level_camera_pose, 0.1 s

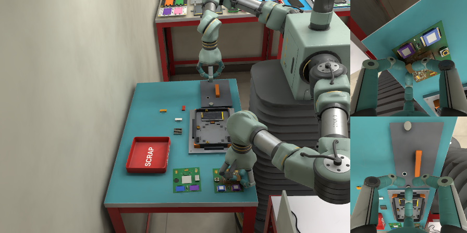R 90 730 1173, 0 100 0, 84 0 -55, 17, tips 0 -16 133, 14 9 133, -14 9 132. L 140 824 688, 0 100 0, -100 0 2, 18, tips 0 16 130, 16 -8 130, -16 -8 131. Base. Camera 825, -5 62 78, 100 9 0
R522682543500600500584500445017t500500500i500500500m500500500 L535706422500600500400500502018t500500500i500500500m500500500 B500500500

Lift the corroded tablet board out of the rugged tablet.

Ri501500500 L535707422500600500400500503003t500494496i487506491m513507491
